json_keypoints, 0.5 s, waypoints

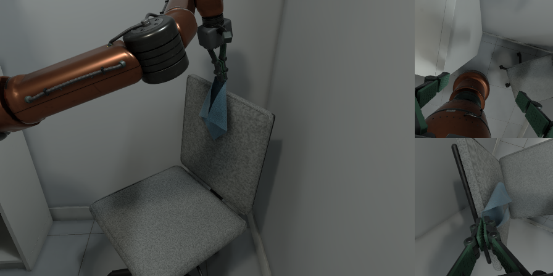R 530 -786 957, 17 -23 -96, -55 78 -28, 2. L 508 -45 1082, 0 0 -100, 0 -100 0, 138. Camera -421 -634 1327, 83 -10 -54, -9 -99 5
{"right": {"points": [509.8, -758.2, 1072.2, 535.8, -794.2, 960.1, 523.6, -777.0, 954.0]}, "left": {"points": [508.2, -44.8, 1201.7, 508.6, -123.8, 1081.6, 508.4, 34.2, 1081.7]}}

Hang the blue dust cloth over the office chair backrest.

{"right": {"points": [567.0, -838.2, 1043.1, 598.0, -882.2, 935.4, 587.1, -866.6, 927.8]}, "left": {"points": [508.3, -44.7, 1201.6, 508.6, -123.6, 1081.6, 508.4, 34.4, 1081.7]}}
